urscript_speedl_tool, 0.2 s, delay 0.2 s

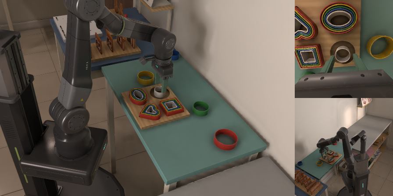R 91 825 1089, 0 100 0, -41 0 91, 56. Base. Camera 877, 3 64 77, 100 -4 0

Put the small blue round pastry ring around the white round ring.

speedl(in_tool([-0.150, 0.185, -0.028, 0.00, 0.00, 0.00]), a=5)
rq_move(98)
set_base([0.000, 0.000, 0.00])
